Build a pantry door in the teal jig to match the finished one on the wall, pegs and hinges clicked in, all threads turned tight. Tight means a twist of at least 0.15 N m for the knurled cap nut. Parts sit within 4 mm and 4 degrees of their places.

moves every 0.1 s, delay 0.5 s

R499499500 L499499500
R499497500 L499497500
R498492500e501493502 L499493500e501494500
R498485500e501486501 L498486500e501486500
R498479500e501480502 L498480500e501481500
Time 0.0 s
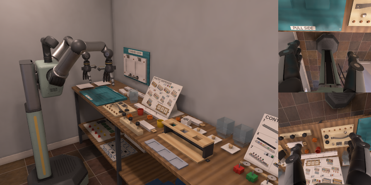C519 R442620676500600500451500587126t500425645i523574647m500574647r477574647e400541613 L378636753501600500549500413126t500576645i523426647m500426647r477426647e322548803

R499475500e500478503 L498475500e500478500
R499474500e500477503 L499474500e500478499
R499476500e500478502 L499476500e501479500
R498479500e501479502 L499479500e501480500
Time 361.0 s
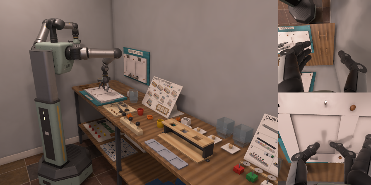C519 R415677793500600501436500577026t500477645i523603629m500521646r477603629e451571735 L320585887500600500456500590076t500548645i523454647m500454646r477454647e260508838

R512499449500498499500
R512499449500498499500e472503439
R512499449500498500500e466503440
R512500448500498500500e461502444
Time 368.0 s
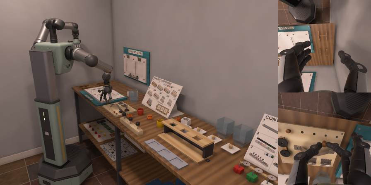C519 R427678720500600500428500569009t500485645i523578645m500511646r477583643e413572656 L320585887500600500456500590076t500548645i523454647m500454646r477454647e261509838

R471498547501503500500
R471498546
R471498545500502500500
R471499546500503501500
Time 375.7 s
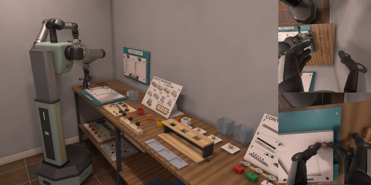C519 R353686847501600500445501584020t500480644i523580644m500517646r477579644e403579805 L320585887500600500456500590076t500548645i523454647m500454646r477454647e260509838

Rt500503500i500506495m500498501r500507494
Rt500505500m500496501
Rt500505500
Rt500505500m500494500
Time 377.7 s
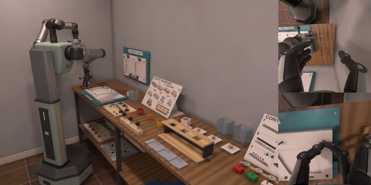C519 R353684847501600500446500584000t500492644i523599633m500506646r477598633e403580805 L319585887500600500456500590076t500548645i523454647m500454646r477454647e260509838

R501500498m500485494
R500500498t500508497m500484493r500499501
R500500498t500509497i500500501m500483492
Rt500510496m500482491
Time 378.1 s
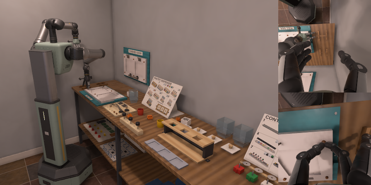C519 R353686847501600500445500584000t500492643i523595635m500506646r477596634e402581805 L319585887500600500456500590076t500548645i523454647m500454646r477454647e261509838

Rt500511495i500499501m500481490r500499501
R501495498t500508496m500484491
R501484497t500499499i500503498m500496496r500503498
R505477489t500489501i500507494m500511500r500507495e512484495
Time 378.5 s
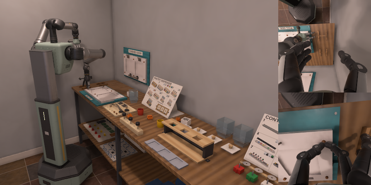C519 R353686847501600500445501584000t500492644i523595635m500505647r477595635e403581805 L320586888500600500456500590076t500548645i523454647m500454646r477454647e260509838

R513480476t500486501i500508494m500517501r500508494
R520487465t500487501
R524495458
R527498454
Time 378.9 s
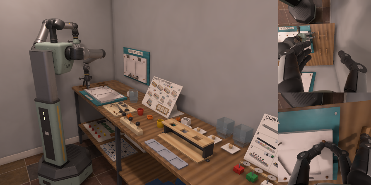C519 R353685847501600500445501584000t500492644i523594636m500505646r477594636e403580805 L319585887500600500456500590076t500548645i523454647m500454646r477454647e260509838

R528500452e535498470
R527500452500500500500i500502498e533498468
R526500453e533498465
R526500453e531498463
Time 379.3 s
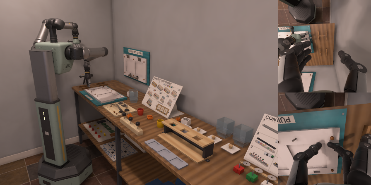C519 R359677836500600500445500584022t500480645i523600631m500519647r477602630e416575797 L319585887500600500456500590076t500548645i523454647m500454646r477454647e260508838

R526499453e529499460
R526500453e527500457
R526500453i500503497e525500453
R526500453e524499448
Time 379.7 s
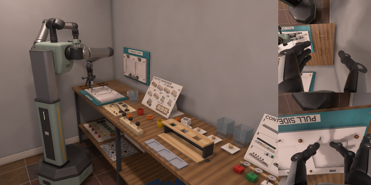C519 R371677815500600501445500584027t500477645i523601631m500521647r477602630e431574782 L320585887500600500456500590076t500548645i523454647m500454646r477454647e260509838

R526499454e520500443
R526500453500500500500e516499436
R526500453
R526499454
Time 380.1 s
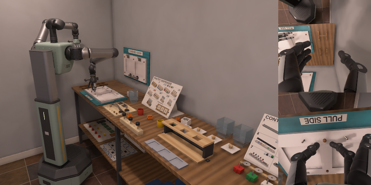C519 R381677798500600500445500584027t500477645i523601631m500521647r477602630e441574768 L320585887500600500456500590076t500548645i523454647m500454646r477454647e260508838

R526499454
R525500454
R525500454
R526500454500500499500
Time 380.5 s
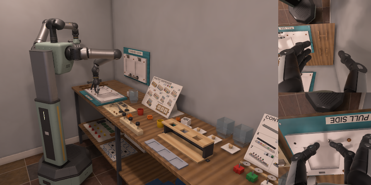C519 R393677777500600500445500584027t500477645i523601631m500521647r477602630e450574742 L320585887500600500456500590076t500548645i523454647m500454646r477454647e260509838

R527499454
R526499454
R526500453
R527500454
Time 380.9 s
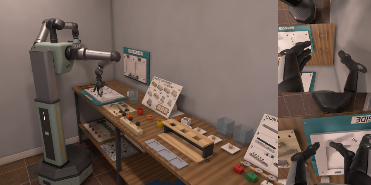C519 R405677757499600500445499584027t500477645i523601631m500521647r477602630e448574706 L320585887500600500456500590076t500548645i523454647m500454646r477454647e261509838

R526499454
R526499455
R526500454e465493477
R526500454
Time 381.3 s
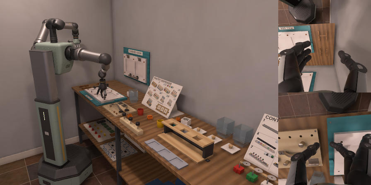C519 R418677734500600500445500584027t500477645i523601631m500521647r477602630e426571666 L320585887500600500456500590076t500548645i523454647m500454646r477454647e261509838

R526500453
R524501456
R521503462500500499500e488498494
R515506473
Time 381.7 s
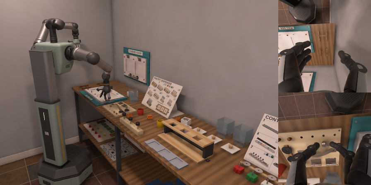C519 R429677716499600500445500584027t500477645i523601631m500521647r477602630e412567655 L320585887500600500456500590076t500548645i523454647m500454646r477454647e261509838

R508510485
R502509493
R500504498
hold
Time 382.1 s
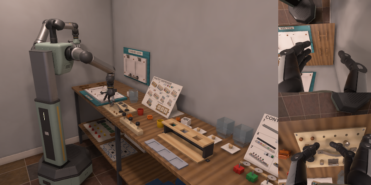C519 R441678694499600500445500584027t500477645i523601631m500521647r477602630e400564648 L320585887500600500456500590076t500548645i523454647m500454646r477454647e261509838

hold
hold
hold
hold
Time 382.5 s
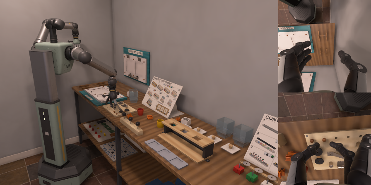C519 R445681688500600500445500584027t500477645i523601631m500521647r477602630e400565648 L320585887500600500456500590076t500548645i523454647m500454646r477454647e261509838

R498499500
hold
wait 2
R501507501
R503514503
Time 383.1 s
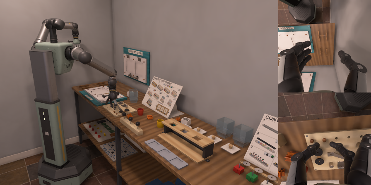C519 R445682688500600500445500584027t500477645i523601631m500521647r477602630e401565648 L320585887500600500456500590076t500548645i523454647m500454646r477454647e261509838

R503516503
R501514501
R499513500e504509501
R499511499e502509501
R498506499
